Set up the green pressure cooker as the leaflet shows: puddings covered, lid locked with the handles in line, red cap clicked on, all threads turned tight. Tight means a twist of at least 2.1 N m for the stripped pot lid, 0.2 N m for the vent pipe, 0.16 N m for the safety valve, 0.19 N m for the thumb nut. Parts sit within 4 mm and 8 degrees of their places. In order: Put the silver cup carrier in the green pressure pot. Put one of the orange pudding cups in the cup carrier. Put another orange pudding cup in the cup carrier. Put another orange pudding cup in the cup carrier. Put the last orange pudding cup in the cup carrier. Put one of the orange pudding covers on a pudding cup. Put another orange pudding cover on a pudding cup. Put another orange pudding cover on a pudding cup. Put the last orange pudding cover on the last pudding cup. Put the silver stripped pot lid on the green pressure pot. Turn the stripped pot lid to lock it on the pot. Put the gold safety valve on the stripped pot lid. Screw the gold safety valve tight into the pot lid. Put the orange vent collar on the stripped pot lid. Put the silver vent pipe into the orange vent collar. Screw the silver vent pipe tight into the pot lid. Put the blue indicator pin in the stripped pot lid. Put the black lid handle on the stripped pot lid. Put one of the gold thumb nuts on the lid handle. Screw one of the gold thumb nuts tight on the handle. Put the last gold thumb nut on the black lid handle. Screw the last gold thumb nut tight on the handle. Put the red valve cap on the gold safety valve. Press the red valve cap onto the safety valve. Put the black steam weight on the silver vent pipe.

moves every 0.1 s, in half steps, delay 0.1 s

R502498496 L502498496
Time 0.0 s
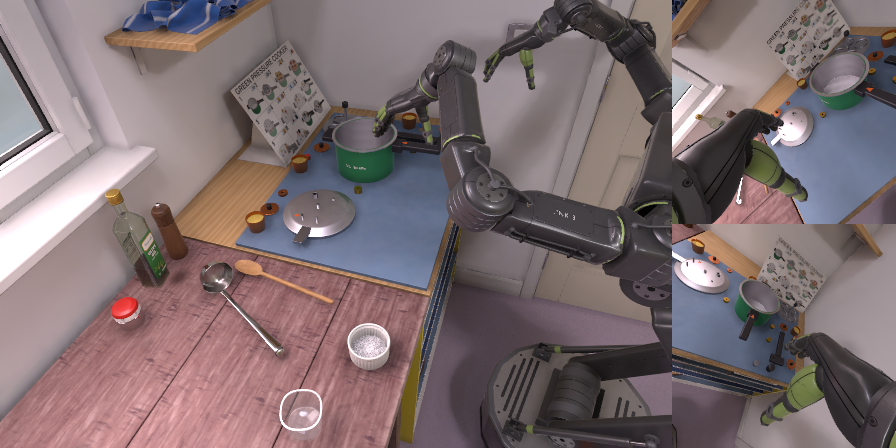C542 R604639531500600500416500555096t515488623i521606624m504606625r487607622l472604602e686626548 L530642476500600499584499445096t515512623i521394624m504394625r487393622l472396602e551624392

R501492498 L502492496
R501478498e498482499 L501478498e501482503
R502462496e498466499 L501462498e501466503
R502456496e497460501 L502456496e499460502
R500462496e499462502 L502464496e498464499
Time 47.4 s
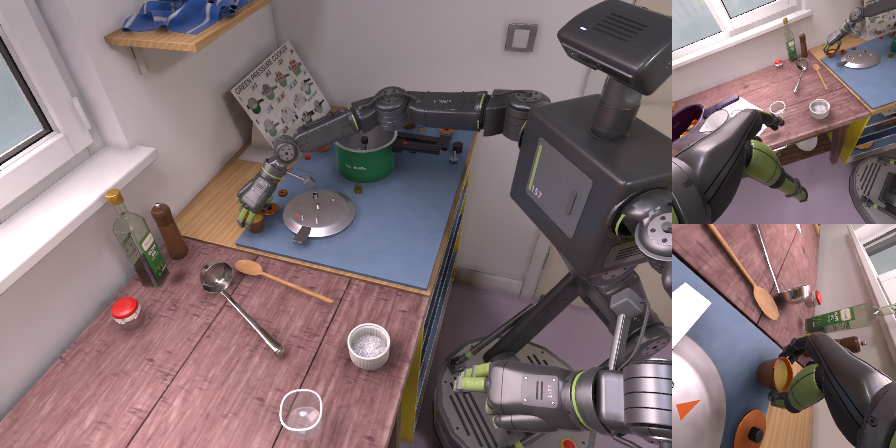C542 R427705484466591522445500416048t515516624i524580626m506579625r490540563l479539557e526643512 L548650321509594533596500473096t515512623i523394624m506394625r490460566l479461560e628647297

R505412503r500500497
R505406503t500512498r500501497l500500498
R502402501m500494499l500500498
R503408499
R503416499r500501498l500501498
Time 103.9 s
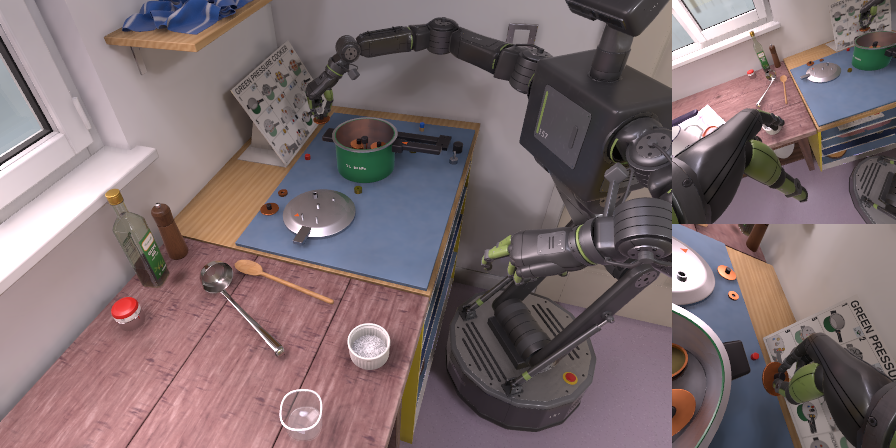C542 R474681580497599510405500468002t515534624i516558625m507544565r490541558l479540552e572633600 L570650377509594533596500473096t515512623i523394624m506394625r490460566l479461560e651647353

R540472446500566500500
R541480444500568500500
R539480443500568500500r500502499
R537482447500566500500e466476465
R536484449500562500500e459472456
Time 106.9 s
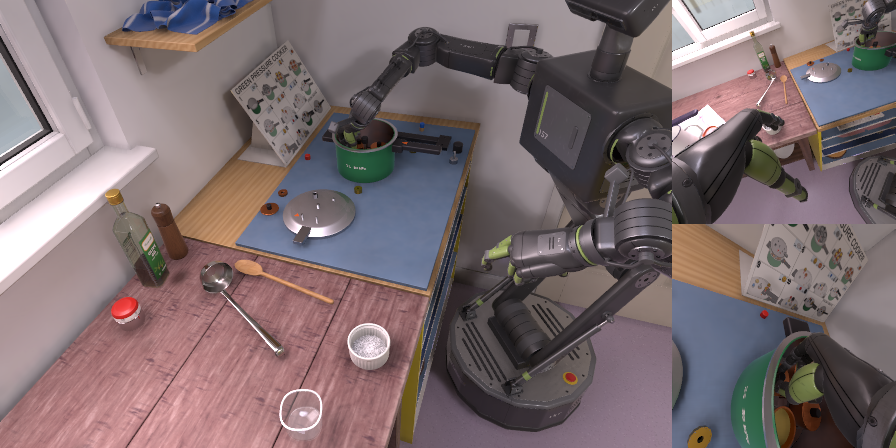C542 R496697548508600505445500583003t515534624i516558625m507545562r490543556l478541551e555633582 L570650377509594533596500473096t515512623i523394624m506394625r490460566l479461560e651647353

hold
hold
R503500504
R502500505
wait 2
R501498503t501510497i501491497
Rt501504499i501496499
R501496503t500499500i500501500
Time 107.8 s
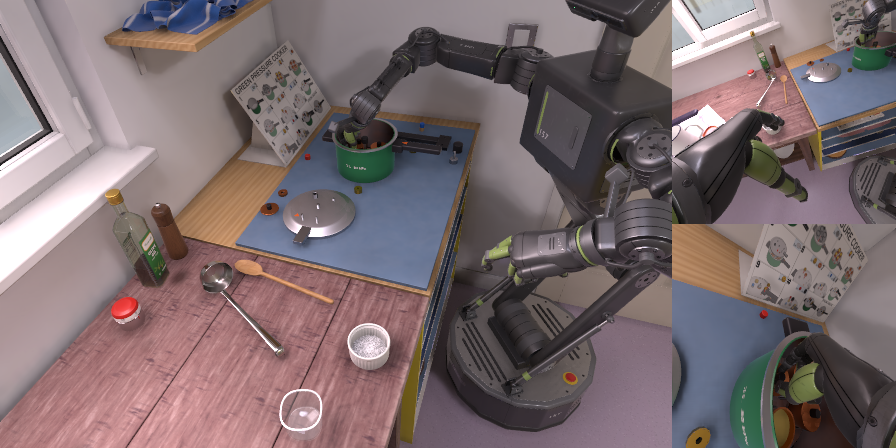C542 R496697549508600505445500583003t515534624i516558625m507545562r490543556l478541551e556633582 L570650377509594533596500473096t515512623i523394624m506394625r490460566l479461560e651647353

Rt500497500i500503500
R504494502t500496500i499505500
R504490502t500496500
R502472501t500498500i499504500m500500502r500499501l500499501
R502452501t500499500r500500503l501498503e501478498
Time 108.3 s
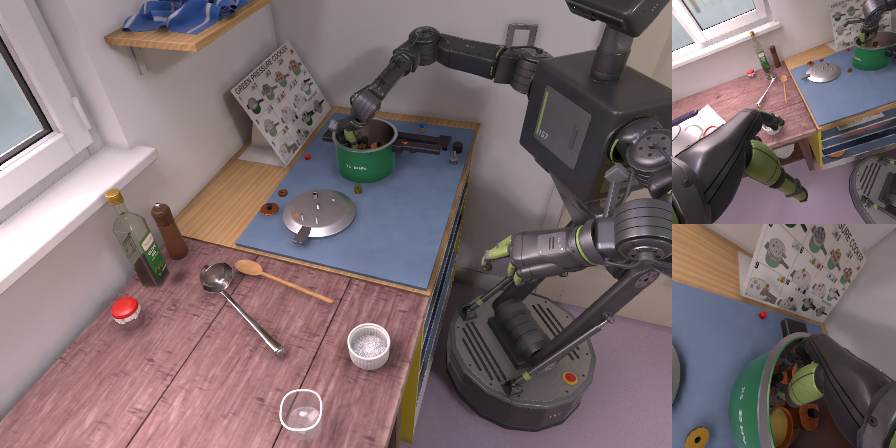C542 R496696549508600505445500583010t515529624i515563625m507545562r490543556l478541551e556632583 L570650377509594533596500473096t515512623i523394624m506394625r490460566l479461560e651647353

R502438501i500502500m500498507r500499504l500498505e503470499
R502434501m499498508r500498507
R502434501l500500502
R501436503m499501504r500499504l501500502
R501442503m500500502r500500502
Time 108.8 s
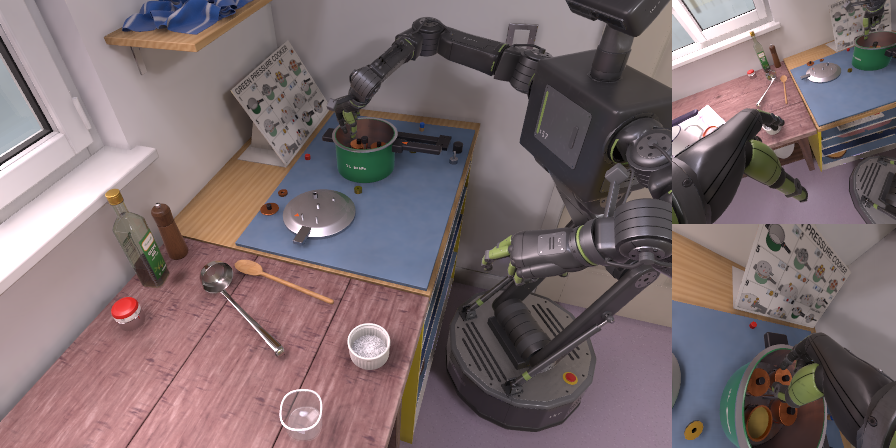C542 R496679549508600505445500583011t515528624i515566625m506543571r490540564l478539556e557626583 L570650377509594533596500473096t515512623i523394624m506394625r490460566l479461560e651647353

R502452501m500500502r500500502
R502472501m500500502l500500502
hold
Rl500500502
hold
B501501501
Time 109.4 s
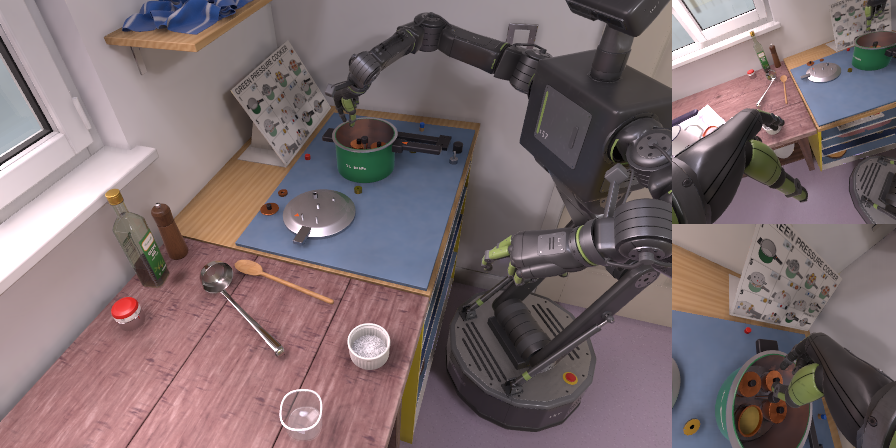C542 R496671549508600505445500583011t515528624i515566625m506543574r490540566l479539559e558623583 L570650377509594533596500473096t515512623i523394624m506394625r490460566l479461560e651647353

B506507509
B515518522
B524530536
B530538545
B532541549
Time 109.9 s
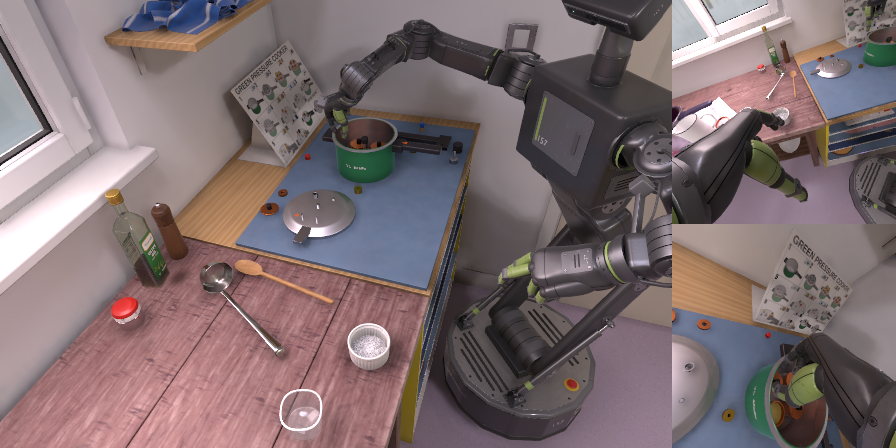C542 R487671527508600505438501579011t515528624i515566625m506543574r490540566l479539560e548623569 L575649362506594533598500481096t515512623i523394624m506394625r490460566l479461560e655647346

B529538545
B522529534
B513516519
hold
R502500519
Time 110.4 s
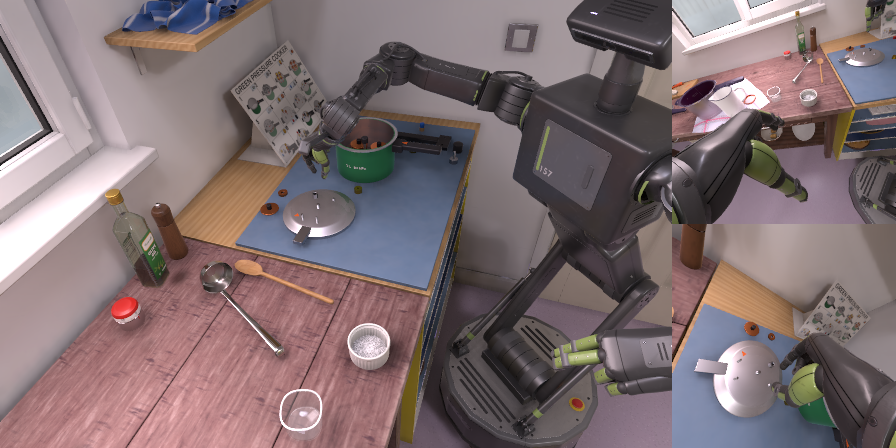C542 R476671485507599508429500570011t515528624i515566625m506543574r490540566l479539560e530623534 L584651333502594535600500494096t515512623i523394624m506394625r490460566l479461560e668646328

hold
hold
hold
hold
hold
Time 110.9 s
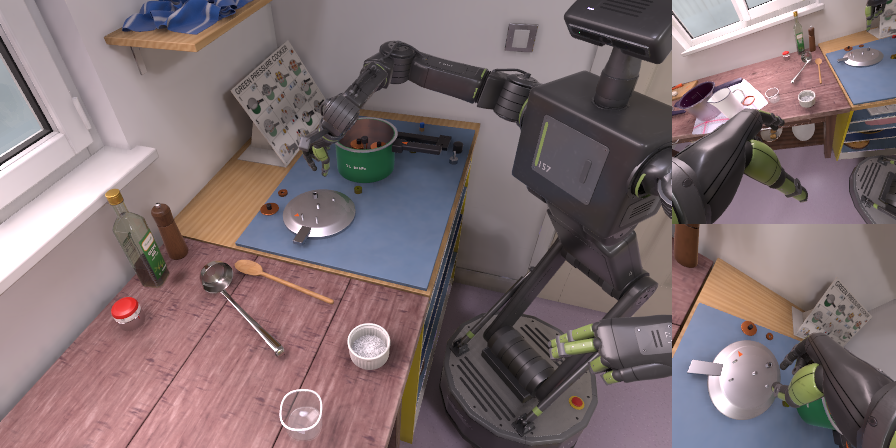C542 R476671488507600507429500570011t515528624i515566625m506543574r490540566l479539560e530623534 L583650335502594534600500493096t515512623i523394624m506394625r490460566l479461560e667647328

hold
hold
hold
R483494507500494500500t500494500i500505500
R464494514500488500500
